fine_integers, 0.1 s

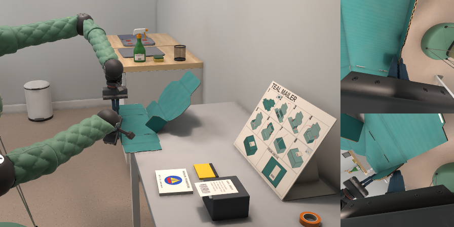R 646 -188 33, 20 74 -64, -33 -57 -76, 0. L 665 31 55, 0 0 -100, -100 1 0, 3. Base. Camera 535 -1684 700, 21 91 -36, 98 -22 0
64637,-18803,3298,-22140,4922,-457,0,66545,3139,5462,-22100,22286,1,253,0,0,0

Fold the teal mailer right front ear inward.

68220,-18535,3364,-22263,4244,-124,22,66470,3111,5472,-22105,22323,84,12,-7,4,9
